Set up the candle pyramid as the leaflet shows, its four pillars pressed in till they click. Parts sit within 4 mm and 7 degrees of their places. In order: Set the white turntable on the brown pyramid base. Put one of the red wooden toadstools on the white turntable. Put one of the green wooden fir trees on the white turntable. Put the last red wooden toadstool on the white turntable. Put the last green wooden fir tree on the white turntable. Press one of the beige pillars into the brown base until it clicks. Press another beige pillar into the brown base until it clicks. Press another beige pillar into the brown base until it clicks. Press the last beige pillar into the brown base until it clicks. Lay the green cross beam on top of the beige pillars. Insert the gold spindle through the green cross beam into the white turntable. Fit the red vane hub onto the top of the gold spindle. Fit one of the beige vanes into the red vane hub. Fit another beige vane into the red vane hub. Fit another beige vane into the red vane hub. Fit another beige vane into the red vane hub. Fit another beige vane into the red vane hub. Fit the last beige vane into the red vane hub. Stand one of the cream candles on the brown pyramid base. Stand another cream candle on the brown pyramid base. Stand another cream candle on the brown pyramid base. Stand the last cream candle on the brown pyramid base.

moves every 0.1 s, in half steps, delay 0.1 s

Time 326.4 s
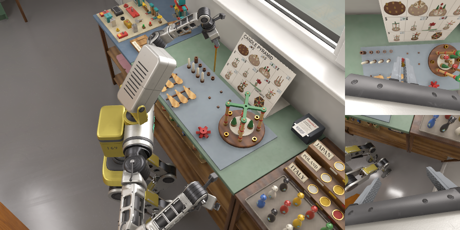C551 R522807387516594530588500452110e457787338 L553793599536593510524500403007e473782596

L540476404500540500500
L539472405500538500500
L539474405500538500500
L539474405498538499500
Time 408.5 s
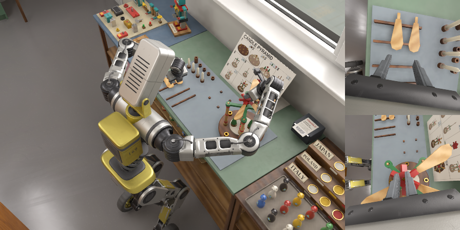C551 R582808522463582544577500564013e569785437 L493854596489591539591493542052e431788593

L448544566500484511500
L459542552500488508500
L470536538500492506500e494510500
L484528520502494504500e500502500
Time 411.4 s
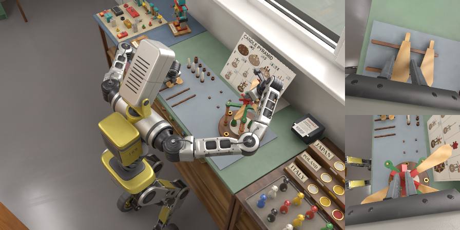C551 R582808522463582544577500564013e569785437 L481872611477590538585500552036e427796594

L511466488496508499500
L519462480493516499500
L529462470491522497500
L539464459489528495500
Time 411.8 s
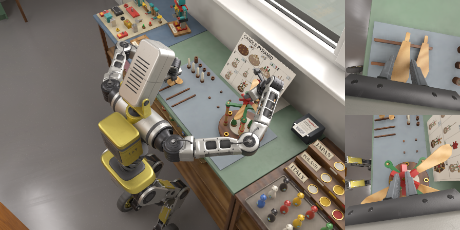C551 R582808522463582544577500564013e569786437 L484864608481591536589501545036e426793594

L546468455486532495500
L545468452484534493500e511484500
L545468452484534493500e510484498
L547466451484534493500e516484498
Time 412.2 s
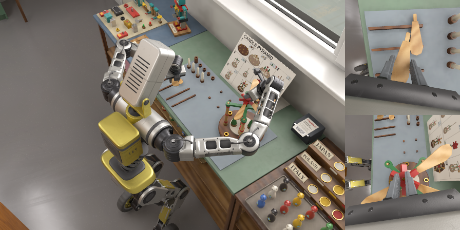C551 R582808522463582544577500564013e569785437 L494856596495596528598499519036e428789594

L545468449484534493500e516490498
L545468449486534492500e513488498
L544468451486534492500
L545466452486534495500
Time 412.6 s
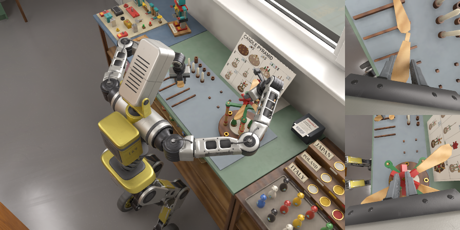C551 R582808522463582544577500564013e569785437 L503850587505598519600496497036e430787593

L545466449486534495500
L545468449484534493500
L544468451484534493500
L543468449484534493500
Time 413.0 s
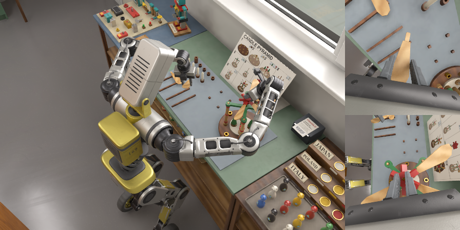C551 R582808522463582544577500564013e569785437 L512842576512599506596490473036e436786593

L544466448484534493500
L543466449486534495500e531490491
L543466449486534495500
L543464449486534492500
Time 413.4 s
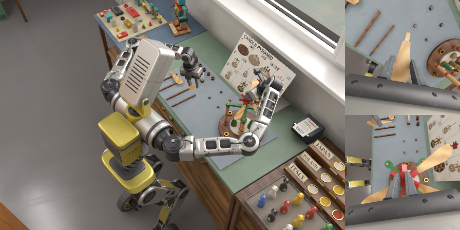C551 R582808522463582544577500564013e569785437 L521835565516598491585482451036e442785591

L543464449486534492500
L540466449484534493500
L541466448486534495500
L543466449486534495500
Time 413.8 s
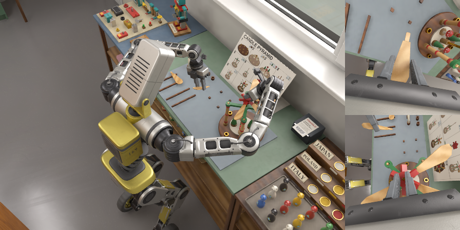C551 R582808522463582544577500564013e569785437 L530827554517596476569471434036e451784588

L541466448484534493500
L540466449486534492500
L540464449486534492500e550492468
L540464449484534493500e549490463
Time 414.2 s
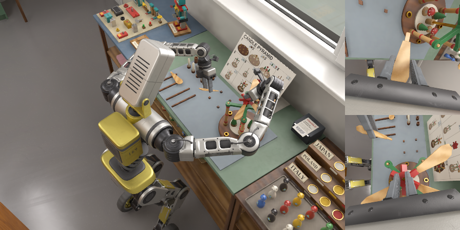C551 R582808522463582544577500564013e569785437 L538820543513591462549460422036e461785582

L540464449486534495500
L540466449487534493500
L538466451486532492500
L540470455487530493500
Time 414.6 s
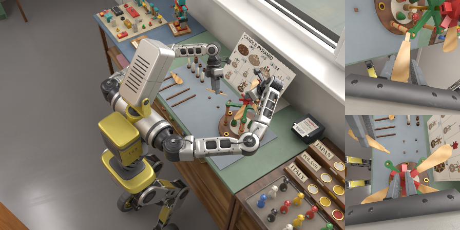C551 R582808522463582544577500564013e569785437 L547812532506586450526450417036e473783572

L539476462489526495500
L536484468491520497500
L528494479494512497500
L519500488497506497500
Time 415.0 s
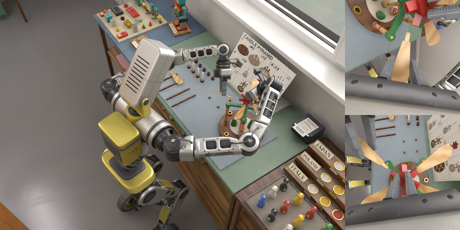C551 R582808522463582544577500564013e569785437 L554807524499582442510443419036e484780558

L511502497
L506502500
hold
hold
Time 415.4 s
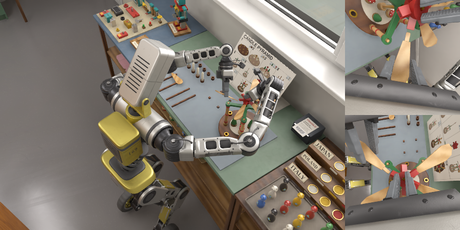C551 R582808522463582544577500564013e569785437 L556807523499581442508442419036e487780553

hold
L504498501
L509496503
L509496503
L507498501
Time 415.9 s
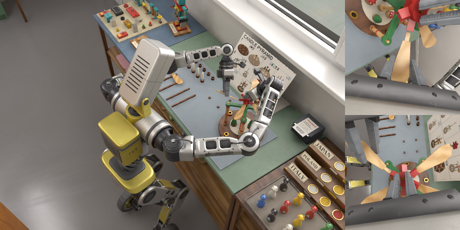C551 R582808522463582544577500564013e569785437 L557807523499581442508442419036e487779551

L507498504
L507498504
L506502500503496494500
L503506497503492489500
